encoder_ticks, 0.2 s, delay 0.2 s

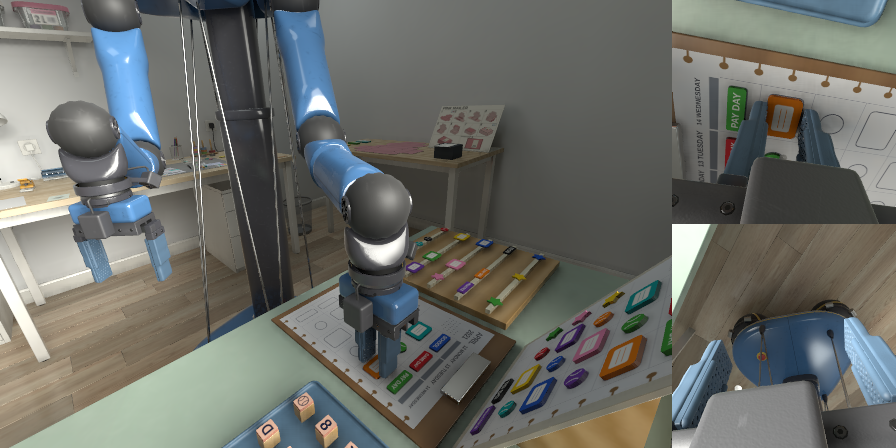R joints -24 19 94 0 -114 24, 500 -27 116, 0 0 -100, 0 -100 0, 94. L joints 16 30 60 0 -90 -61, 592 363 22, 0 0 -100, -71 -71 0, 28. Torso joints 653. Base. Camera 936 339 362, -93 -6 -37, -5 100 -5
1773,2267,3122,2048,755,2323,94,2230,2394,2725,2047,1022,1354,28,653,0,0,2048

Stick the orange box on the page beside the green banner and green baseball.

1773,2267,3122,2048,755,2323,94,2230,2396,2722,2047,1025,1354,12,653,0,0,2048
